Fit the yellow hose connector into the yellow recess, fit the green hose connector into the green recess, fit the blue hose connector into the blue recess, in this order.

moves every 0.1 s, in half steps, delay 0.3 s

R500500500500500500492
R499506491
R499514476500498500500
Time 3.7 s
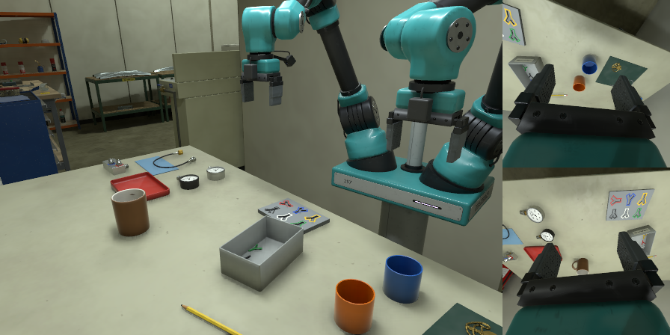C521 R507547488500600501568500427094 L574556399499600500568501426094

R497528448
R494544418500496500500
R493558392500494500500
R494568373498492501500
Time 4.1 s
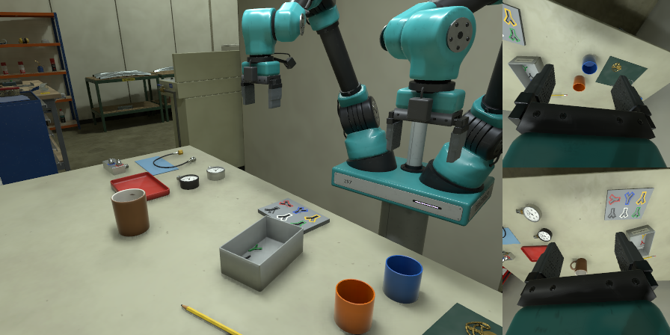C521 R507549484500600500569500427086 L574556400499600500568501427094

R493572369498492501500
R492574364500494500500
R492574364500494500500
R493574362498492501500
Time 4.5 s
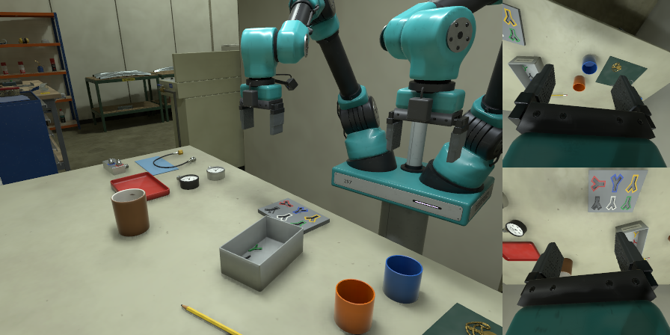C521 R505562459500600500572500431086 L574556400499600500568501427094

R492572367498492501500
R493570379498494501500
R494564400497496500500
R497554425497496500500
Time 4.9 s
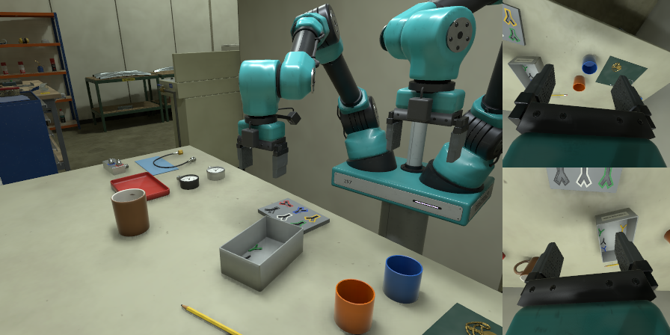C521 R504578430500600501576501435086 L574556399499600500568501427094

R497536458
R499524481
R498512494
R499504498
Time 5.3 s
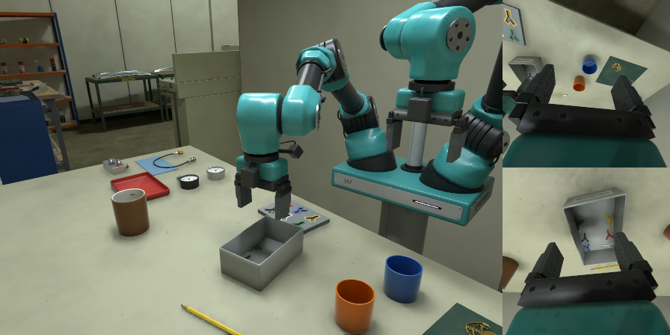C521 R503591411500600500578500437086 L574556399499600500568501427094

hold
hold
R500502500
R500510500
R497522500501498502500
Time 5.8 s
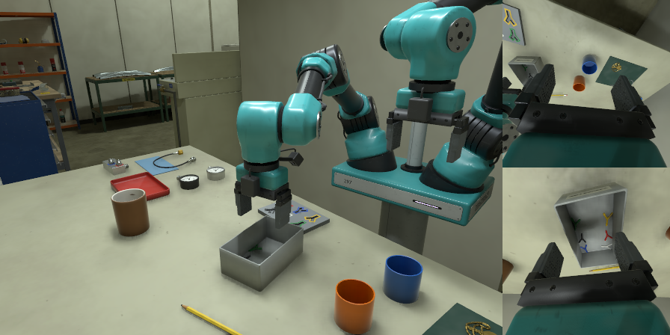C521 R503593409500600500578500437086 L574556399499600500568501427094

R497542500
R500558500
R500558500
R498548501
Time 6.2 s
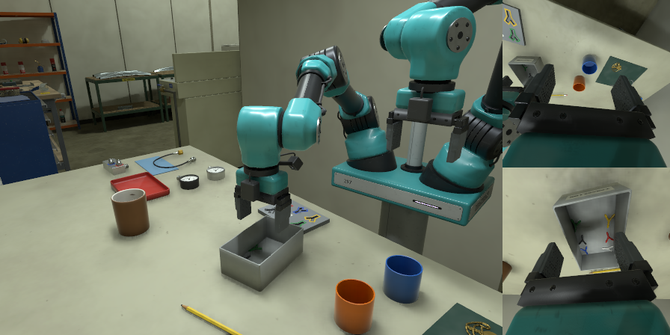C521 R503597409499600500578501438086 L574556399499600500568501427094

R500536500
R500520500
R500508500
hold
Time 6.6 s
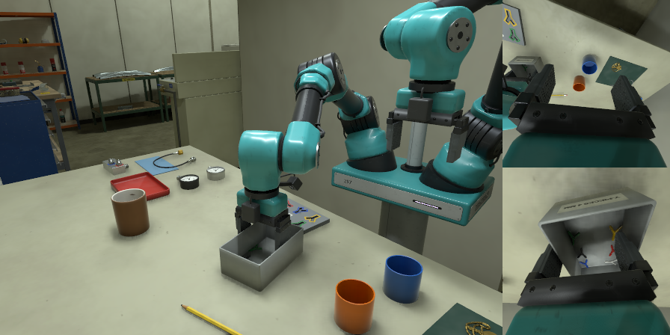C521 R503608409500600500578501438086 L574556399499600500568501427094

hold
R503502498
R506506495
R505514496
R502518499
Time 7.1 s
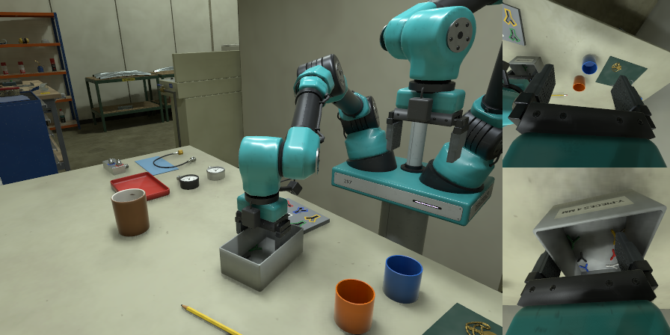C521 R503610409499600500578501438086 L574556399499600500568501427094

R500516500
R500510500499498498500
R500506500
R500506500500500500500
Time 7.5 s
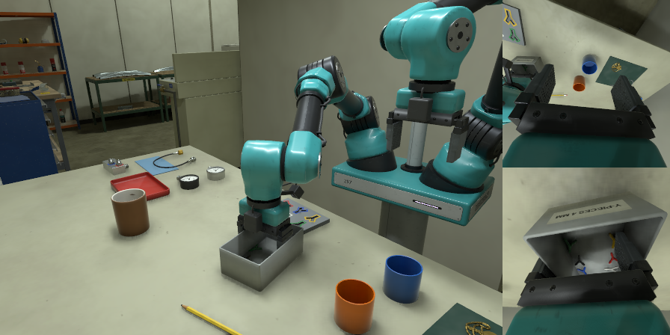C521 R504613409499600500578501438086 L574556399499600500568501427094

R498506501
R497506502501500502494
R495506504
R496506505501500502492
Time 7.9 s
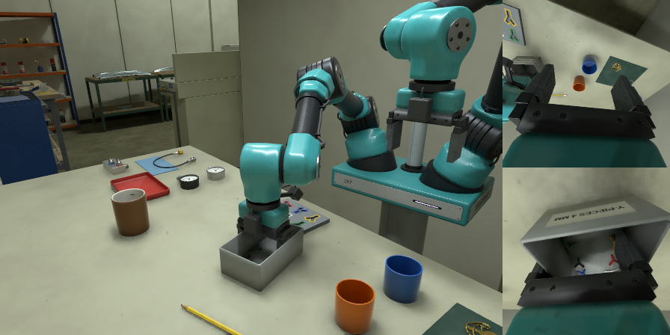C521 R504614409500600499579499438086 L574556399499600500568501427094

R495506506
R494506505503500500494
R495506504
R496506505501500502493
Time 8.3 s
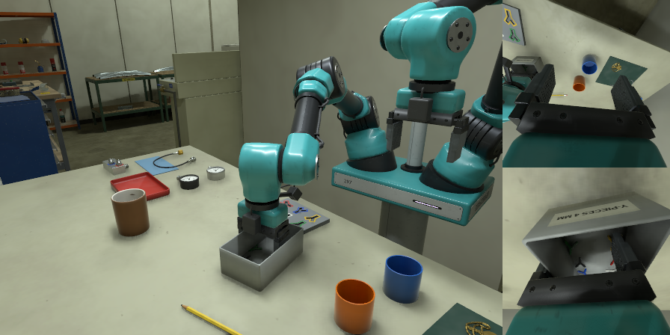C521 R503613409500600499579499438073 L574556399499600500568501427094

R495506506
R495506504501500502494
R495506504
R498504501
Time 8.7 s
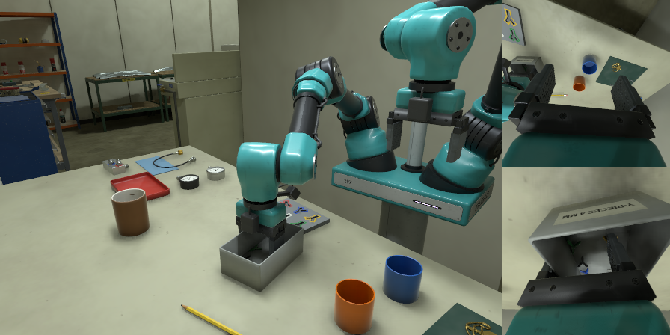C521 R502613410500600499579499438060 L574556399499600500568501427094

R500494503
R498480501501500502504
R498452501
R500432500500500500500
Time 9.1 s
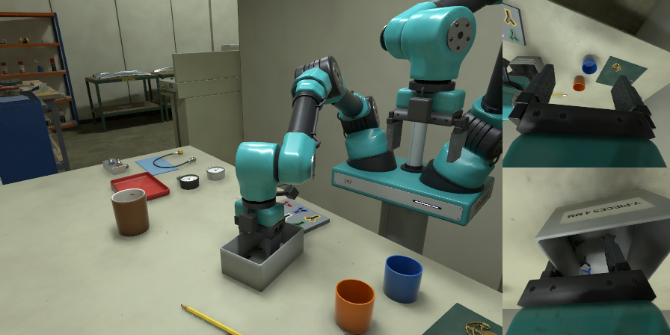C521 R501613410500600499579499438055 L574556399499600500568501427094

R503432498
R506446495
R513466488500502500500
R521486482500504500468
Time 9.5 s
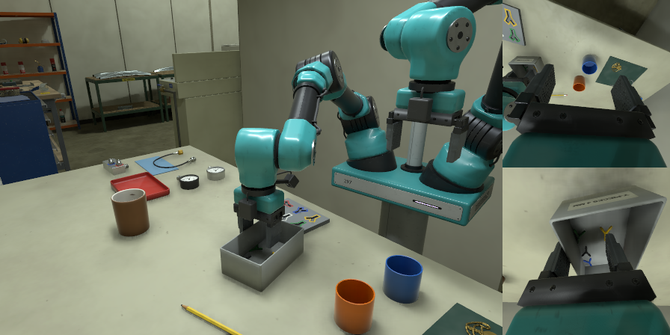C521 R501604411500600500579500438059 L574556399499600500568501427094

R526496478502504499500
R525500479500504500500
R517508483
R510516490
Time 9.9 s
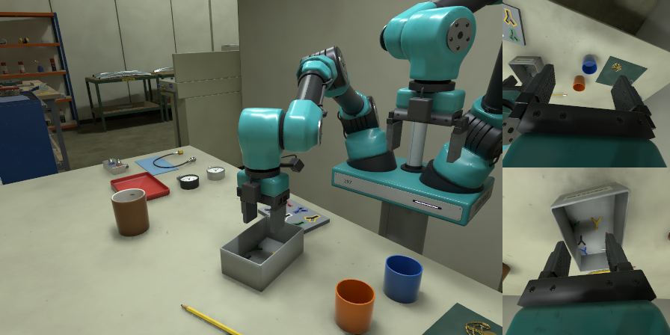C521 R504596408500600500578500437058 L574556399499600500568501427094

R506536495
R502552499
R498556501
R500548500
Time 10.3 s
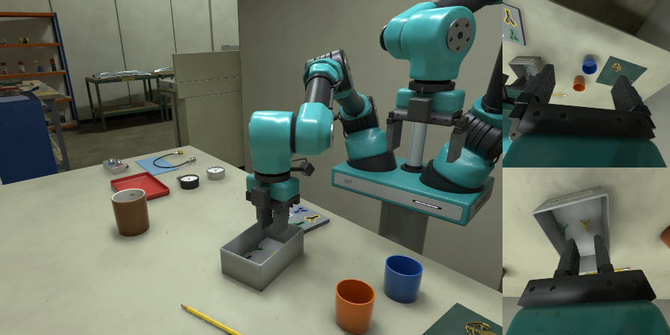C521 R508598405500600500577500436027 L574556399499600500568501427094

R500536500
R500520500
R500508500
hold
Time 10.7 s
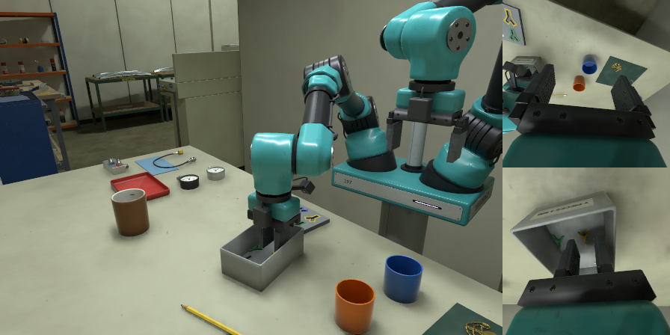C521 R508609405500600500577500436027 L574556399499600500568501427094

hold
hold
R498500501
R496504501502498499500
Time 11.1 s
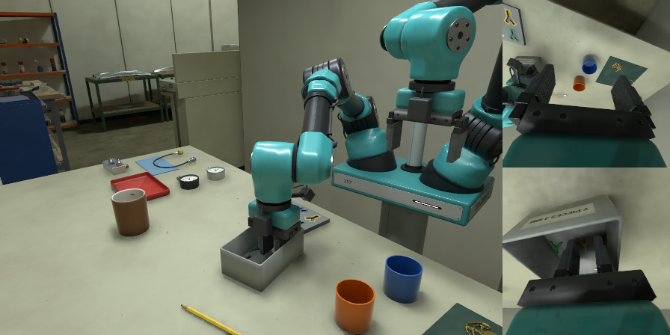C521 R508612405500600500577500436027 L574556399499600500568501427094

R496508501
R500510500500500500500
R500508500
R500508500
R500506500
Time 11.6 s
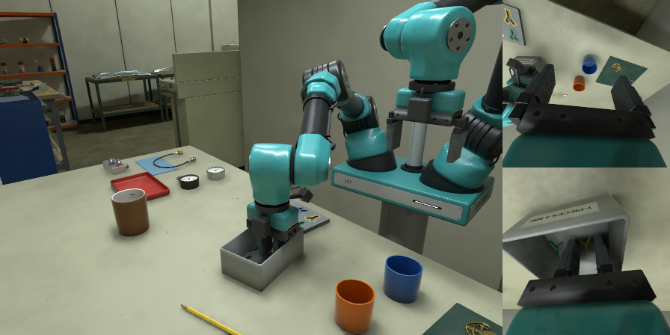C521 R508613405500600500577500436027 L574556399499600500568501427094

hold
R500502500500500500497
hold
R500500500
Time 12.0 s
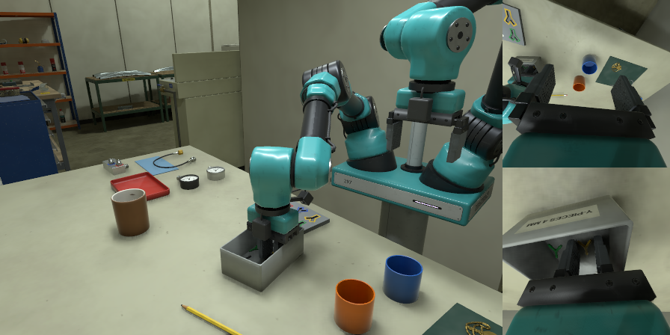C521 R508614405500600500577500436027 L574556399499600500568501427094

R500500500500500500497
hold
R500500500500500500497
hold
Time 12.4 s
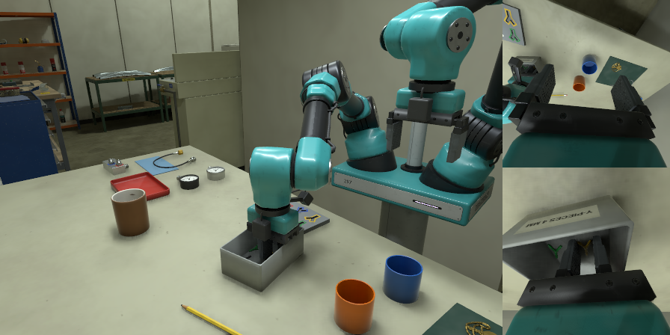C521 R508614405500600500577500436022 L574556399499600500568501427094

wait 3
R500486500
R500470500
R500446500
R500432500
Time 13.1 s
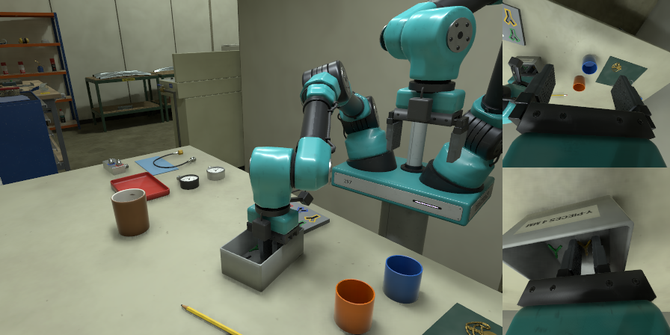C521 R508614405500600500577500436021 L574556399499600500568501427094

R501432502500496500500
R504450505500488500500
R511470515500470500500
R518490524500448500500
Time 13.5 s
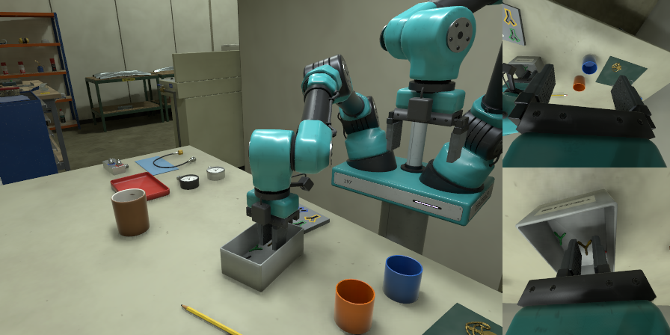C521 R508604405500600500577500436021 L574556399499600500568501427094

R525500534500426500500
R530502540501410502500
R533502545501402502500
R535504544500400500500
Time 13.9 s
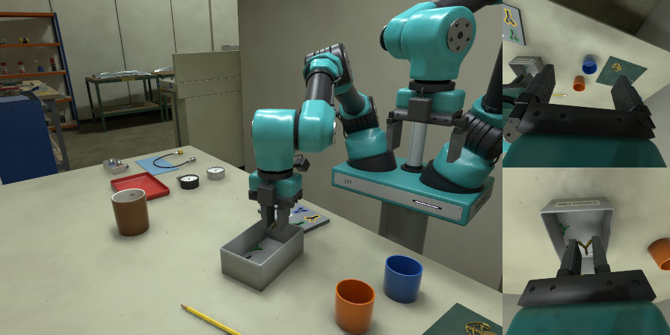C521 R510597408500600500589500455021 L574556399499600500568501427094

R533504545500398500500
R533502545500398500500
R533502545502400499500
R533504545500400500500
